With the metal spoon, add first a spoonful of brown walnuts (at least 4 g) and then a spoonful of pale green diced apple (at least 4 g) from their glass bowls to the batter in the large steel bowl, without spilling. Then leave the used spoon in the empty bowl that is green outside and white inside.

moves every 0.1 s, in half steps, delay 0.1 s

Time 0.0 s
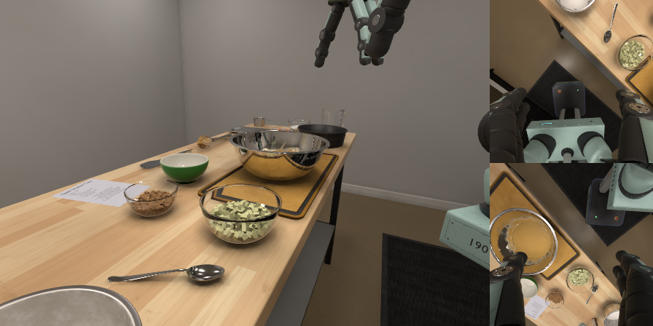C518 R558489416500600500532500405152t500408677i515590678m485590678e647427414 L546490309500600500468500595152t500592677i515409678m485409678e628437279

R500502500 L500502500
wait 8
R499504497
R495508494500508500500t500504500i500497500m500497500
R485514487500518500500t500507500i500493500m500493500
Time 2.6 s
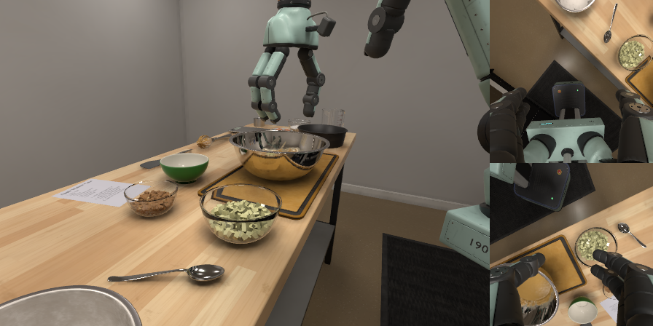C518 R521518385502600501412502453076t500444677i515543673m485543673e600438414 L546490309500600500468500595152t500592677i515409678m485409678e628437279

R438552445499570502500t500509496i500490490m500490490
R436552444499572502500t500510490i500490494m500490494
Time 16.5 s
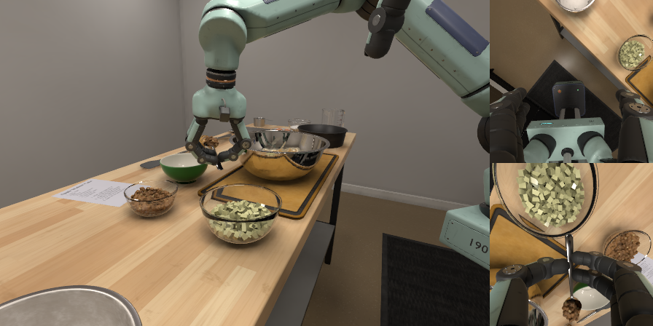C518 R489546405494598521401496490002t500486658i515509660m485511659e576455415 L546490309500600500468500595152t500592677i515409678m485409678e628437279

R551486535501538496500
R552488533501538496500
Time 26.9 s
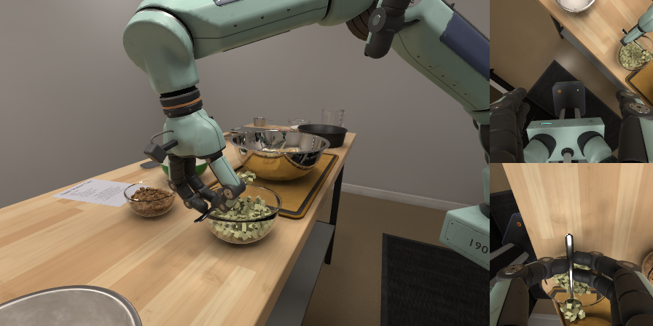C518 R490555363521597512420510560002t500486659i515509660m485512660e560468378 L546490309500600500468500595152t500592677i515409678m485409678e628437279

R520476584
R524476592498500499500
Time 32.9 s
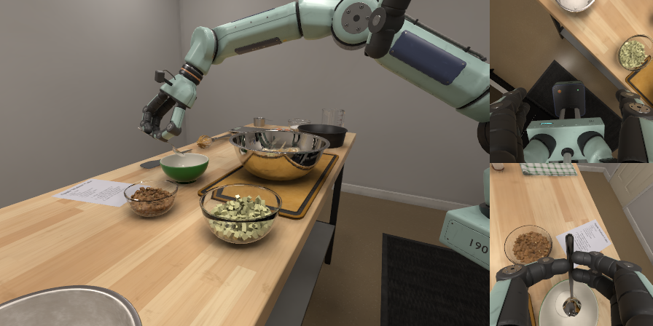C518 R442541428447582479436477573002t500486658i515510660m485512660e562473415 L546490309500600500468500595152t500592677i515409678m485409678e628437279

R506566509506502499500
R506562512506502499500
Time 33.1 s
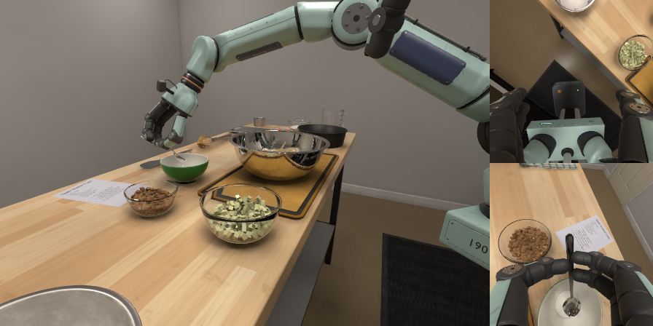C518 R443548429447583481436476573002t500486658i515510660m485512660e562473415 L546490309500600500468500595152t500592677i515409678m485409678e628437279

R506550509
R504536505503500499500
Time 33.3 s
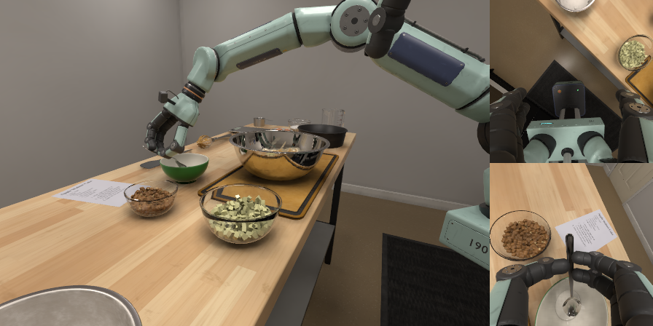C518 R443554430447583483437475573002t500486658i515510660m485512660e561475415 L546490309500600500468500595152t500592677i515409678m485409678e628437279

R503522502
R503514502
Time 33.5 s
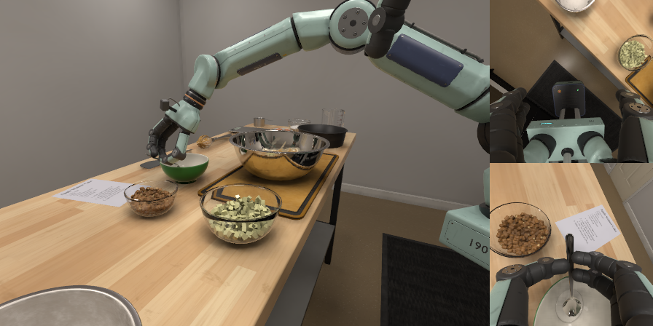C518 R443557431448584483436474573002t500486658i515510660m485512660e561475415 L546490309500600500468500595152t500592677i515409678m485409678e628437279

hold
hold
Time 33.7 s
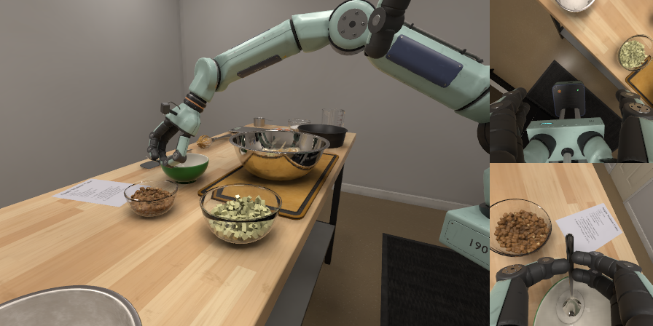C518 R444558431448584484436474573002t500486658i515510660m485512660e561475416 L546490309500600500468500595152t500592677i515409678m485409678e628437279

hold
hold
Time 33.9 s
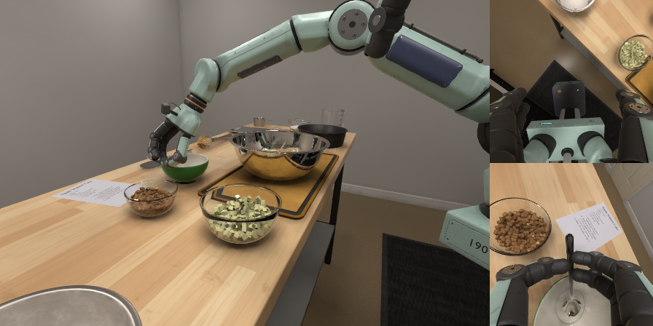C518 R444558431448584484436474573002t500486658i515510660m485512660e561475416 L546490309500600500468500595152t500592677i515409678m485409678e628437279

hold
hold
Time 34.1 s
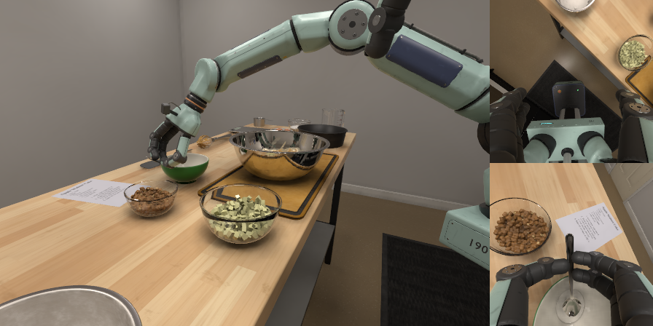C518 R444558431448584484436474573002t500486658i515510660m485512660e561475416 L546490309500600500468500595152t500592677i515409678m485409678e628437279

R500500500
hold
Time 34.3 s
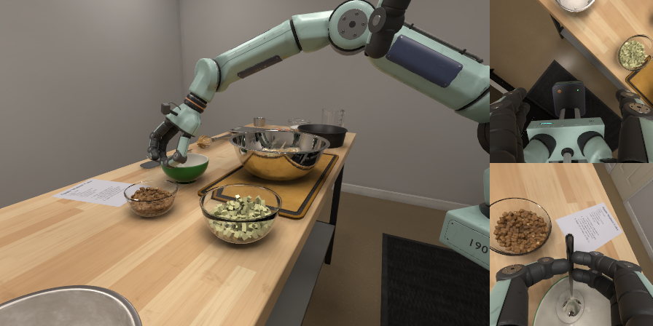C518 R444558431448584484436474573002t500486658i515510660m485512660e561475416 L546490309500600500468500595152t500592677i515409678m485409678e628437279

hold
hold
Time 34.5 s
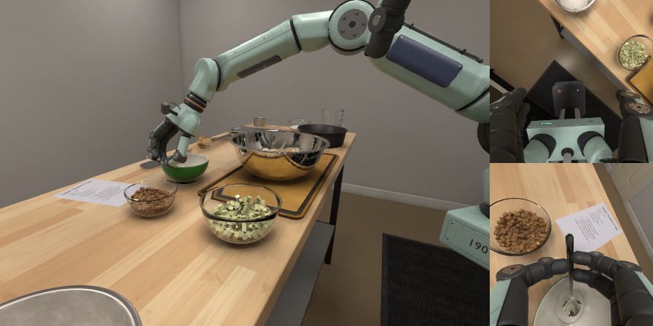C518 R444558431448584484436474573002t500486658i515510660m485512660e561475416 L546490309500600500468500595152t500592677i515409678m485409678e628437279

R500502500t500502499m500499499
Rt500499500i500499500m500501500
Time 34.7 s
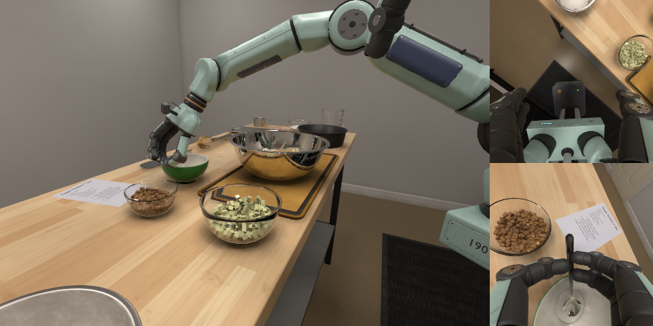C518 R444558431448584484436474573002t500486658i515510660m485512660e561475416 L546490309500600500468500595152t500592677i515409678m485409678e628437279

Ri500501500
Rt500499500m500501500
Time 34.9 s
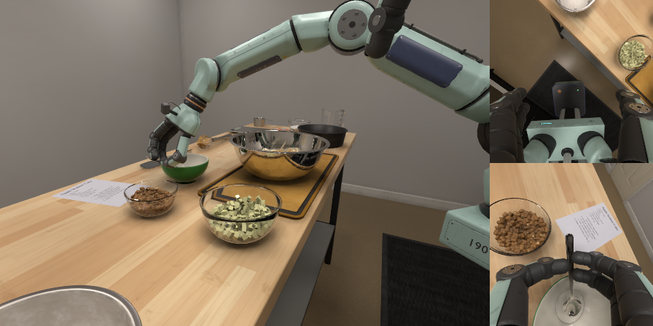C518 R444558431448584484436474573002t500485658i515509660m485512660e561475416 L546490309500600500468500595152t500592677i515409678m485409678e628437279

Rt500499500i500502500m500501500
Rt500498500i500502500m500502500
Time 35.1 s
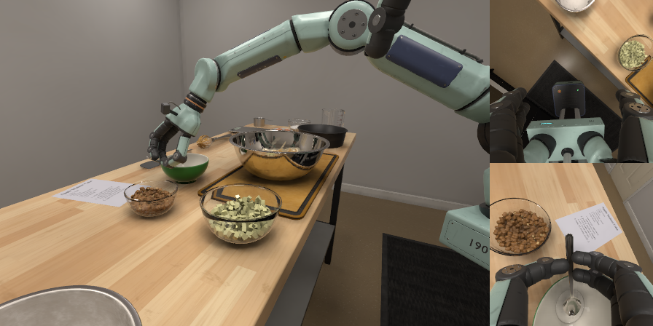C518 R444558431448584484436474573004t500485658i515510660m485512660e561475416 L546490309500600500468500595152t500592677i515409678m485409678e628437279

Rt500495500i500506500m500505500
Rt500492500i500511500m500509500
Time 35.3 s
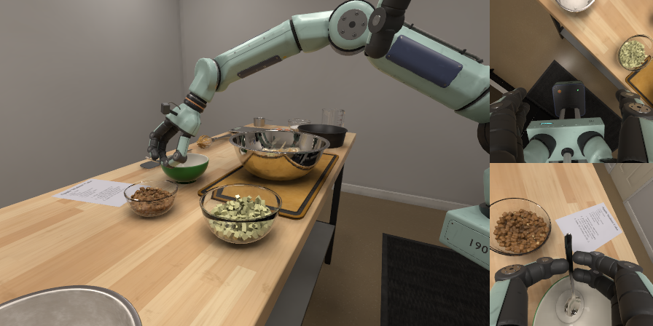C518 R444558431448584484436474573006t500484658i515511660m485514660e561475416 L546490309500600500468500595152t500592677i515409678m485409678e628437279

Rt500492500i500511500m500509500
hold
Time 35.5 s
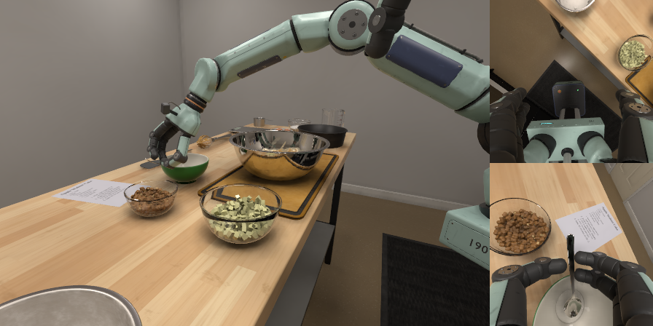C518 R444558431448584484436474573017t500479658i515518660m485519660e561475416 L546490309500600500468500595152t500592677i515409678m485409678e628437279

hold
hold
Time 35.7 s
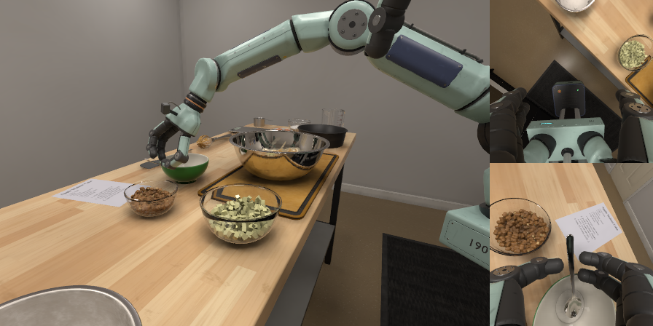C518 R444558431448584484436474573024t500475658i515523660m485523660e561475416 L546490309500600500468500595152t500592677i515409678m485409678e628437279

Rt500500501
hold
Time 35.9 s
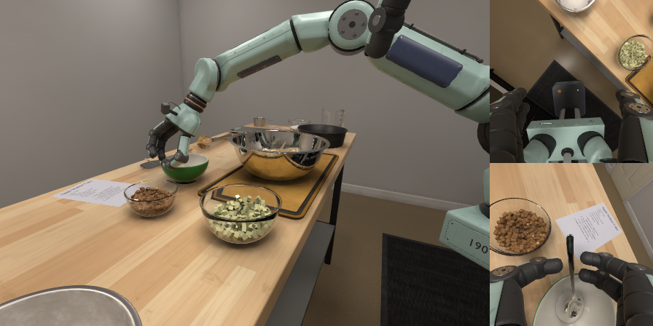C518 R444558431448584484436474573026t500475658i515523660m485523660e561475416 L546490309500600500468500595152t500592677i515409678m485409678e628437279

R500498500t500498500i500503500m500503500
R503494499t500497500
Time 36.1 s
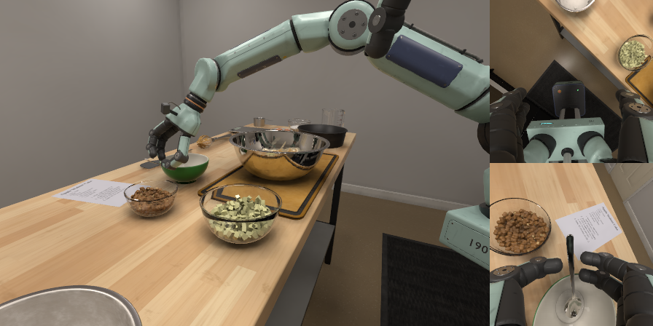C518 R444558431448584484436474573026t500475659i515523660m485523660e561475416 L546490309500600500468500595152t500592677i515409678m485409678e628437279

R508484503
R512474504
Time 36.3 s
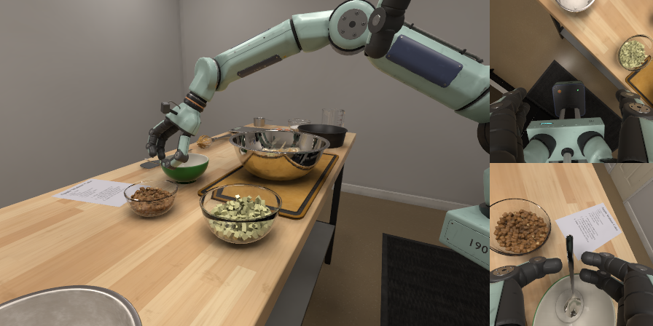C518 R444557431448584484436474573030t500473659i515526660m485526660e562474416 L546490309500600500468500595152t500592677i515409678m485409678e628437279

R519460501
R526448498
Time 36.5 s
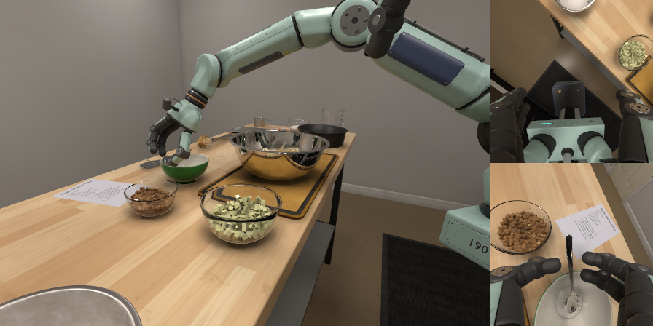C518 R445554432447584484436474573031t500472659i515526660m485526660e564471416 L546490309500600500468500595152t500592677i515409678m485409678e628437279

R534434497
R543424493
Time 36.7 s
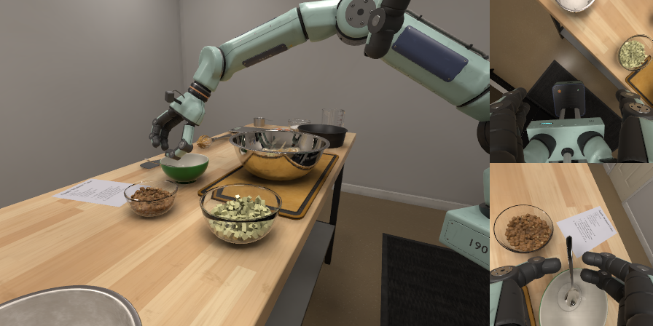C518 R448547431447583484437474573031t500472659i515526660m485526660e567465415 L546490309500600500468500595152t500592677i515409678m485409678e628437279

R546422490
R544424489
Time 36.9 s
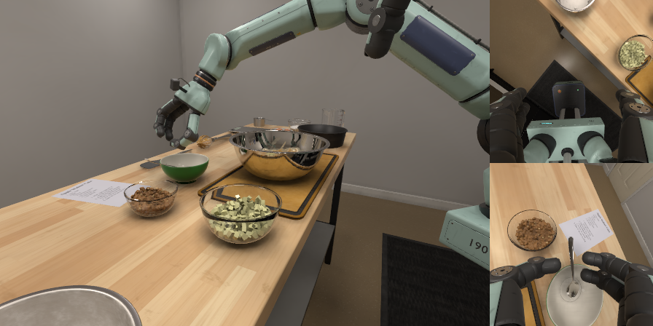C518 R453539431447583484437474573031t500472659i515526660m485526660e573459414 L546490309500600500468500595152t500592677i515409678m485409678e628437279

R537440492
R525460495
